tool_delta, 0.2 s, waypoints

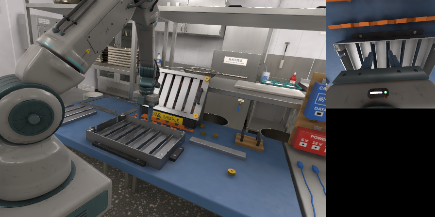R -53 327 792, -1 100 2, 90 1 -43, 44. Base. Camera 1221, 3 32 95, 99 -11 0

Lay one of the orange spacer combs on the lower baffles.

R539508462500499452482 B500500500
